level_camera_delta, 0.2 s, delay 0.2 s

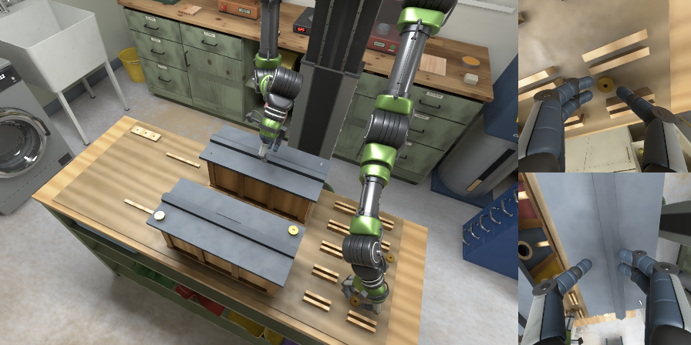R 58 680 623, 0 100 7, 47 -6 88, 37, tips 0 -27 145, 12 27 146, -12 27 146. L 327 890 235, 0 100 0, 64 0 -76, 33, tips 0 26 145, 12 -24 147, -12 -24 146. Base. Camera 936, 3 78 62, 100 -4 0

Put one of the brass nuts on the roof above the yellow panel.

R508492470506507504502t500499501i500501501m500500500 L500521499500500500490t500495500i500506500m500506500
